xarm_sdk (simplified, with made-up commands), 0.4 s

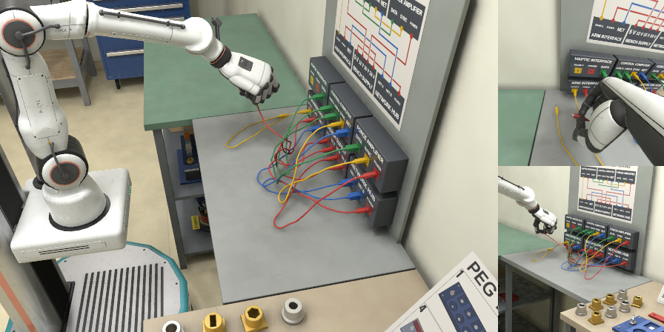R 621 191 131, 16 37 -92, 92 -40 0, 0, tips 24 53 154, 26 78 156, 9 64 89, -15 61 79, -31 60 72. Base. Camera 428 -953 775, 11 78 -62, 99 -16 -3
arm.set_servo_cartesian([621.0, 190.9, 130.6, -179.9, -23.6, 66.4])
arm.set_gripper_position(0)
arm.move_thumb(24.3, 53.1, 154.4)
arm.move_index(26.1, 78.2, 156.5)
arm.move_middle(9.1, 64.0, 89.1)
arm.move_ring(-14.6, 61.3, 79.2)
arm.move_little(-31.4, 59.5, 72.0)
base.move(0.0, 0.0, 0.0)

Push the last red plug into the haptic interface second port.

arm.set_servo_cartesian([635.7, 184.6, 141.5, -180.3, -23.4, 50.2])
arm.set_gripper_position(4)
arm.move_thumb(28.2, 77.0, 140.5)
arm.move_index(31.1, 56.1, 141.5)
arm.move_middle(9.1, 64.0, 89.2)
arm.move_ring(-14.8, 61.4, 78.8)
arm.move_little(-30.6, 59.5, 72.4)
